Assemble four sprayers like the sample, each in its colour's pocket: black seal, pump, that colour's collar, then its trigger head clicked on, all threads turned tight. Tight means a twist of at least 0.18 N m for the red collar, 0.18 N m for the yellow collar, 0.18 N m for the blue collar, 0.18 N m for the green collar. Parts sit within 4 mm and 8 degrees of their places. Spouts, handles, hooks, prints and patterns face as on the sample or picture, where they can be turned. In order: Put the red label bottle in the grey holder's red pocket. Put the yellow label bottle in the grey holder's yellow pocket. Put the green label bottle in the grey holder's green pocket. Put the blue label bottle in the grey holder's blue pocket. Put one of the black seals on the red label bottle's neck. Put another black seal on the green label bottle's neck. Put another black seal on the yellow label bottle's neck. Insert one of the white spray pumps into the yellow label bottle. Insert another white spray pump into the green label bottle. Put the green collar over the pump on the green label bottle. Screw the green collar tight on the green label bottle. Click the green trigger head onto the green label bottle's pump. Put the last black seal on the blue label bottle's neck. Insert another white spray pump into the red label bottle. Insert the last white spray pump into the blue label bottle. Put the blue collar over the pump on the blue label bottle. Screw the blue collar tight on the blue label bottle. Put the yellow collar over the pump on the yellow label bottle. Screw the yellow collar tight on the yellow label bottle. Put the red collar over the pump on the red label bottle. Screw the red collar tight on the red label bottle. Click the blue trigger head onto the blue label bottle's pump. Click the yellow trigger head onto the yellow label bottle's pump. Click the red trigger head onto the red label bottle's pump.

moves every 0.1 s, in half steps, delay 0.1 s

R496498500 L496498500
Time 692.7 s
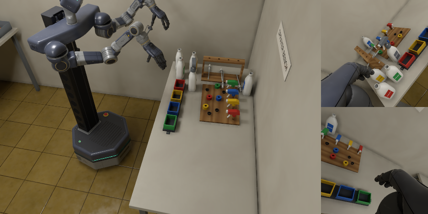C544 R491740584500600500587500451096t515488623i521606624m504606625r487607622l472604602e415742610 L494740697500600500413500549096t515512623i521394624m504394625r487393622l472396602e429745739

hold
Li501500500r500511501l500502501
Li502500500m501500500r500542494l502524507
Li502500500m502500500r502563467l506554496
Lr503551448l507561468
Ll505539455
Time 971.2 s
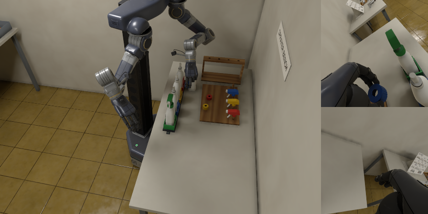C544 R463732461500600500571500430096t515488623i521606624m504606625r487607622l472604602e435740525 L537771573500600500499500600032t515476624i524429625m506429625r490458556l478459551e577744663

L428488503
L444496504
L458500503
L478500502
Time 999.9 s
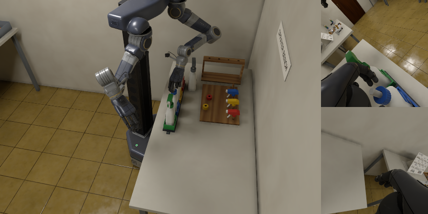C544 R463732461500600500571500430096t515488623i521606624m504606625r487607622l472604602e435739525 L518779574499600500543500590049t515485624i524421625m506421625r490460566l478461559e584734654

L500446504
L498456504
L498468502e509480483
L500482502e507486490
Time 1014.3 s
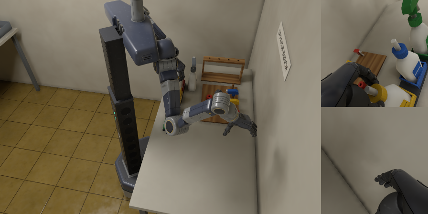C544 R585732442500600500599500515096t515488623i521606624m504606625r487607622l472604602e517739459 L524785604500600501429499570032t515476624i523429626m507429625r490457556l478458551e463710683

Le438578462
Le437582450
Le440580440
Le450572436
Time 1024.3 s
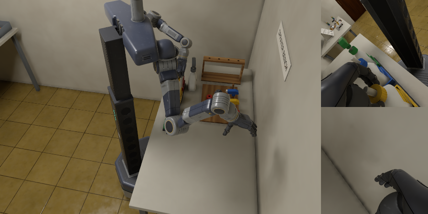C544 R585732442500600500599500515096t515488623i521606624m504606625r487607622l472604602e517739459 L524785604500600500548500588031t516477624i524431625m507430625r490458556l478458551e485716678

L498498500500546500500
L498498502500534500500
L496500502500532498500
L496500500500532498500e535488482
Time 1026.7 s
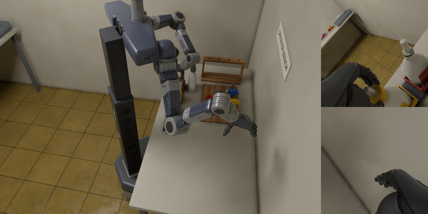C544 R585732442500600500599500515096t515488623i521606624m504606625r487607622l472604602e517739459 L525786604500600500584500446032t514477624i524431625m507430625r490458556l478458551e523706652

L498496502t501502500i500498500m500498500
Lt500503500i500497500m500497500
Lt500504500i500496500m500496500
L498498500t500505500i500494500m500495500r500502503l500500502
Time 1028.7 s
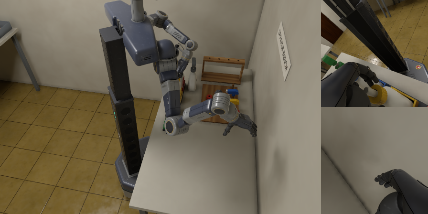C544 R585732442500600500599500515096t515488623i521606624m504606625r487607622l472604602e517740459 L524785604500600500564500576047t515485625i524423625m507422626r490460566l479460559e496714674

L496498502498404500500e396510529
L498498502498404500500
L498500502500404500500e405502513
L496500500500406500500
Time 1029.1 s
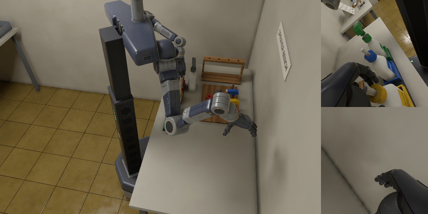C544 R585732442500600500599500515096t515488623i521606624m504606625r487607622l472604602e517739459 L524785605500600500496500600047t515485625i524423625m507422626r490460566l479460559e473717680

L496500500500410500500
L496498498498422500500
L498498498498438498500
L500498500500460498500
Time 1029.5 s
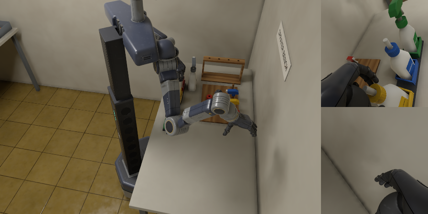C544 R585732442500600500599500515096t515488623i521606624m504606625r487607622l472604602e517739459 L524785604500600500442500582047t515485625i524423625m507422626r490460566l479460559e455720679

hold
hold
hold
hold
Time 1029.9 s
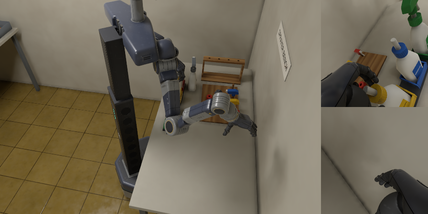C544 R585732442500600500599500515096t515488623i521606624m504606625r487607622l472604602e517739459 L524785604501600500429501570047t515485625i524423625m507422626r490460566l479460559e449725675

Lt500498500i500502500m500502500
Lt500489500i500510500m500511500
Lt500488500i500512500m500512500
Lt500488500i500511500m500511500
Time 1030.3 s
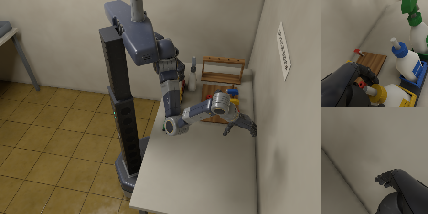C544 R585732442500600500599500515096t515488623i521606624m504606625r487607622l472604602e517739459 L524785604501600500429500570035t515479625i524428626m507428626r490460566l479460559e449725675

L498500502t500498499i499501499m500501499
Lt501492498i499502499m499503498r500500499l500500499
Lt502486496i499505498m499505497r500500497l500500497
Lt502484496i499507498m499507497l501500497
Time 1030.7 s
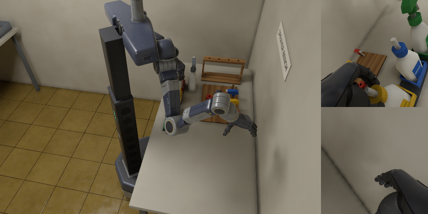C544 R585732442500600500599500515096t515488623i521606624m504606625r487607622l472604602e517739459 L524785604501600500429500570033t515478625i524430626m506430626r490460565l478460559e449725676

Li499508498m500508497r500500497
L498500500500508500500t500485497r500500497l501499498
L498498500500522500500m500508498l500500498
L498500502500546500500r500500497l500500498e564444532
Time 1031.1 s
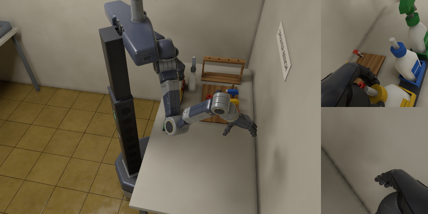C544 R585732442500600500599500515096t515488623i521606624m504606625r487607622l472604602e517739459 L524785604500600500432500574031t515477624i524431625m506431625r490460561l479460556e450724676

L498500502500570500500r500500497l500500498e586436532
L500500504502584500500
L500500502500594500500r500499498l500499498
L498500498498602500500
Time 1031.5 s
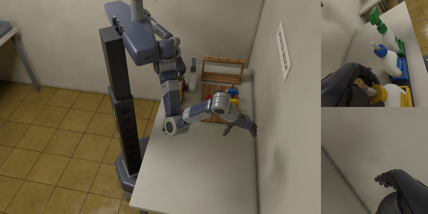C544 R585732442500600500599500515096t515488623i521606624m504606625r487607622l472604602e517740458 L524785605500600501481499598031t515477624i524431625m506431625r490460558l479460553e467713682

L496500498500606500500
L498500500500606500500r499499499l500499499e611498466
L498500500500606500500
L498500500500606500500e608484449
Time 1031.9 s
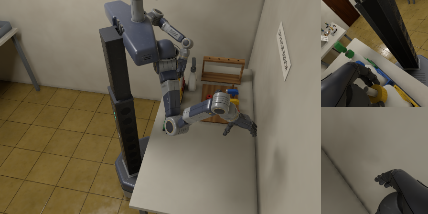C544 R585732442500600500599500515096t515488623i521606624m504606625r487607622l472604602e517739459 L524786605500600500557500582031t515477624i524431625m506431625r490459557l478459552e488713678

L498500500500606500500t499485497r500499499l500500499
L498500500502604500500e592478438
L496500500502604500500
L496500500500606500500e571478435
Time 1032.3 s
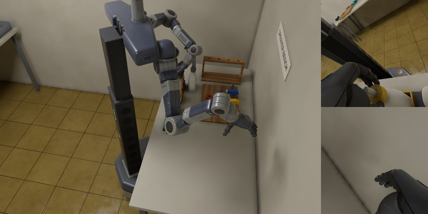C544 R585732442500600500599500515096t515488623i521606624m504606625r487607622l472604602e517739459 L524786604500600500599500515031t515477624i524431625m506431626r490458556l478458551e511709666

L498500500500604500500
L498500500500604500500e552476437
L496500502500604500500
L496500502500598500500e533476452
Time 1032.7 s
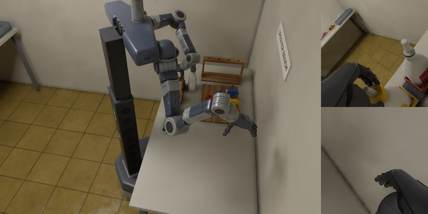C544 R585732442500600500599500515096t515488623i521606624m504606625r487607622l472604602e517739459 L524786604500600500585500447031t514477624i524431625m506431626r490458556l478458551e524704652

L496498500500578500500
L496498500500554500500
L498500502500528500500
L498500502
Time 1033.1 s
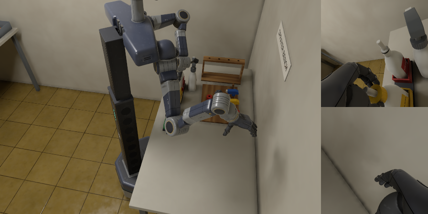C544 R585732442500600500599500515096t515488623i521606624m504606625r487607622l472604602e517740459 L524786604500600500538500407031t514477624i524431625m506431626r490458556l478458551e530700644

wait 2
Lt500490498i499505499m500505498r500499500
L496502500t500498500i500501500m500501500r500499500
Lt500501500i500499500m500499500r500501500
L498500502500498498500t500502500i500498500m500498500r500501500
L498500502500486498500t500503500i500496500m500496500
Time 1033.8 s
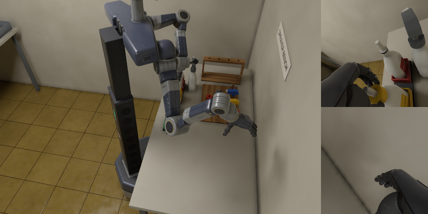C544 R585732442500600500599500515096t515488623i521606624m504606625r487607622l472604602e517739459 L524786604500600500537500407034t515479625i524430625m506430626r490458556l478458551e530700644

L498500500500468500500t500505500i500495500m500494500r500500501l500500501e495504508
L498500500500438500500t500505500i500494500m500494500r500500503l500501503
L498500502500410500500r500501503l501503504
L498500502498396500500r500501507l501501504e462526554
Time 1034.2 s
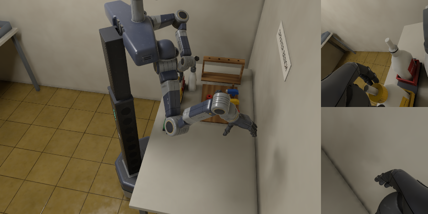C544 R585732442500600500599500515096t515488623i521606624m504606625r487607622l472604602e517739459 L524786604501600500567500426045t514484625i524424625m506423626r490458558l478459553e528702646

L498498504498396500500t501500500r500501505
L498498504500396500500r500500504l500500502e448520561
L498500502500396498500r500500502l500500502
L496500500500396498500r500500502e427522563
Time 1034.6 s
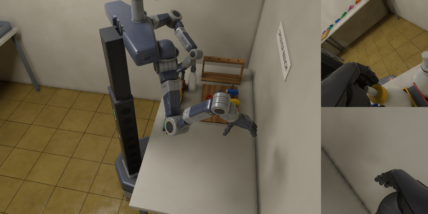C544 R585732442500600500599500515096t515488623i521606624m504606625r487607622l472604602e517739459 L524786604500600501600500497047t515484625i524422625m506422626r490459564l478460556e518707659

L496500502498396500500r500500502l500500502
L498500502498396500500e408518560
L496500502500396500500
L496498502500396500500l501500501e395510547
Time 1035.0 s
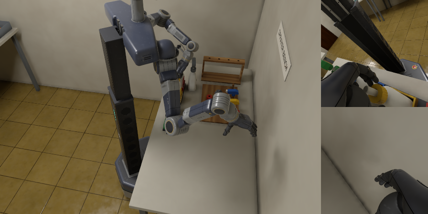C544 R585732442500600500599500515096t515488623i521606624m504606625r487607622l472604602e517739459 L524786604500600500578499563047t515484625i524422625m506422626r490460566l478460558e500712672

L496498502498396498500
L496500502500396498500e392502529
L496500500500396500500
L498500500500406500500
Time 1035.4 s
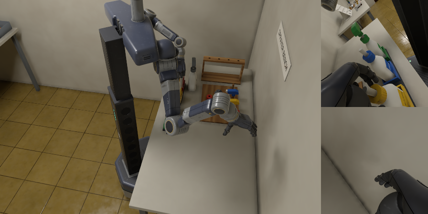C544 R585732442500600500599500515096t515488623i521606624m504606625r487607622l472604602e517739459 L524786605500600501499499600047t515484625i524422625m506422626r490459566l479460559e476714681

L498498500498414500500
L496498500498424498500
L496498498498436498500
L498498500500452500500
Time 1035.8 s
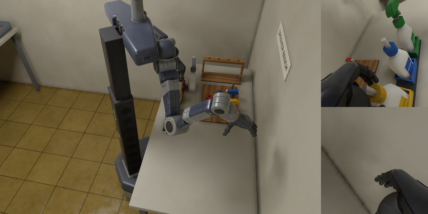C544 R585732442500600500599500515096t515488623i521606624m504606625r487607622l472604602e517739459 L524786604501600500441500580047t515484625i524422625m506422626r490459566l479460559e458716681

L500500502
L500500502502494500500
hold
hold
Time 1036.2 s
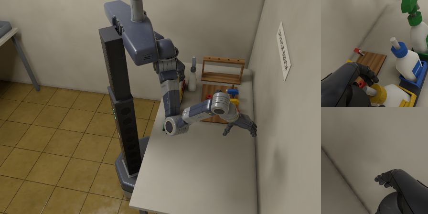C544 R584732442500600500599500515096t515488623i521606624m504606625r487607622l472604602e517739459 L524786604500600500428500570047t515484625i524422625m506422626r490459566l479460559e450724676

Lt500492500i500508500m500508500
Lt500487500i500512500m500513500
Lt500488500i500512500m500513500
Lt500496499i499502500m500502499
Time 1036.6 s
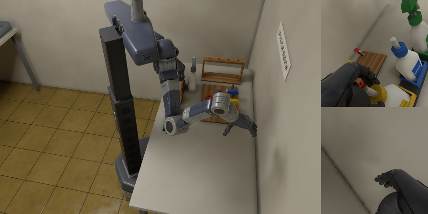C544 R585732442500600500599500515096t515488623i521606624m504606625r487607622l472604602e517739459 L524786604500600501428500570033t515478625i524431626m506429626r490459566l479460559e450724676

Lt501482495i498505498m500507496r500500498l500500498
Lt503468488i498511495m500513493r500500497
L498500500498506500500t503466487i498515495m500517493l500500497
L496500500498520500500t503466487i498519495m500520493r500500497
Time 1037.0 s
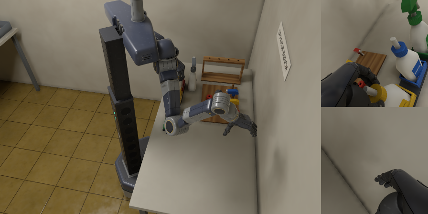C544 R585732442500600500599500515096t515488623i521606624m504606625r487607622l472604602e517739459 L524786604500600500429500570030t516475624i524430625m506429625r490460564l479460557e450724676

L496500502500538500500r500500497l501499498
L498500502502560500500m499520492r500500497l501499498e586426534
L500500502502576500500r500500497l500499498e591444518
L500500502500584500500
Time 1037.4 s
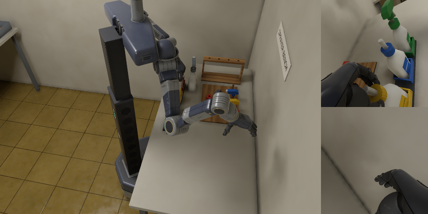C544 R585732442500600500599500515096t515488623i521606624m504606625r487607622l472604602e517739459 L524786604500600501458499591029t516475624i524431625m506430625r490460561l479459555e462713682

L498500500498590500500r500499497l500500498
L496500500500592500500
L496500500500592500500m501518493l500499498e592504474
L498500498500592500500t502466487r499499498
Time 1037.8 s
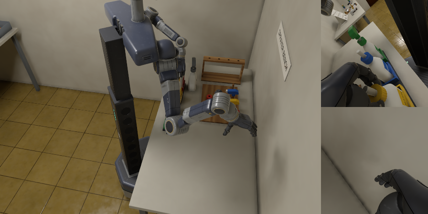C544 R585732442500600500599500515096t515488623i521606624m504606625r487607622l472604602e517739459 L524786604500600501524499597029t516475624i524431625m505430625r490459558l479459552e480711681

L498500500500592500500e595494460
L498500500500592500500
L498500500500588500500e586486452
L498500500500574500500
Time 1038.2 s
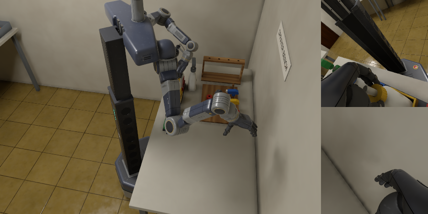C544 R585732442500600500599500515096t515488623i521606624m504606625r487607622l472604602e517739459 L524786604500600500581500558029t515475624i524431625m506430625r490458556l478458551e500710673

L496500502502562500500
L496500502500556500500
L498500502500554500500e540486467
L498500502500554500500
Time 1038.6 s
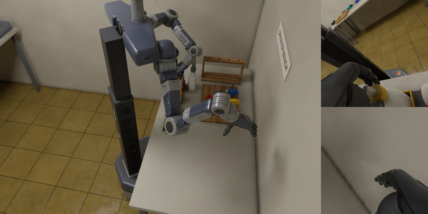C544 R585732442500600500599500515096t515488623i521606624m504606625r487607622l472604602e517739459 L524786604500600500598500519029t516475624i524432625m506430625r490458556l478458551e512708664

L498500500502554500500
L496500500502554500500e535488462
L496500502500554500500
L496500504500554500500t496465486r500499500
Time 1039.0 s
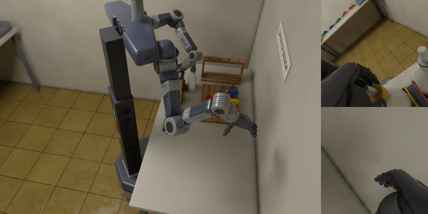C544 R585732442500600500599500515096t515488623i521606624m504606625r487607622l472604602e517739459 L524786604500600500596500473029t521476625i524431626m506432625r490458556l478458551e521705657

L496500502500556500500e526486466
L498500502500556500500t492465486m499514494
L498500502500552500500t489465486
L498500502500540500500
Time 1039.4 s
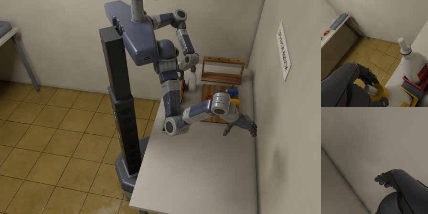C544 R585732442500600500599500515096t515488623i521606624m504606625r487607622l472604602e517739459 L524786604500600500578500437027t526475624i523431626m505434625r490457556l478458551e526703650

L498500502500488500500t485466487i499519494m501513495
Lt483467487
hold
Lt485466486
